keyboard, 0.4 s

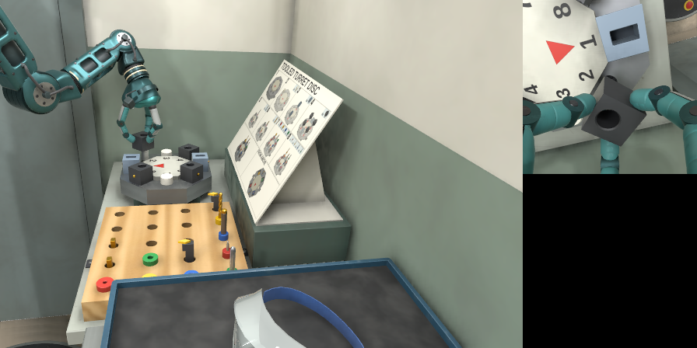R -301 400 1072, -1 100 1, -83 -2 55, 38, tips 0 -23 150, 26 15 152, -26 15 151. Base. Camera 1387, 3 42 91, 100 -6 0

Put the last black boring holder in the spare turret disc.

> a1 f3 x15 index 0 1 0 middle 0 0 -1
